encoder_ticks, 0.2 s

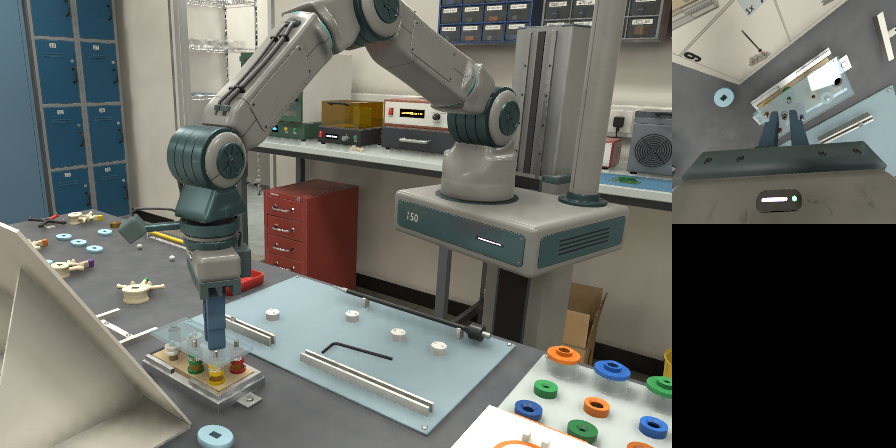R joints -6 59 12 70 -13 52 33, 688 135 67, 0 0 -100, -22 -97 0, 15. Torso joints 543. Camera 922 724 385, -56 -79 -27, -82 57 2
1983,2717,2184,2843,1897,2645,2423,15,543

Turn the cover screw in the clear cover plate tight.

2029,2727,2266,2844,1810,2656,2165,15,544
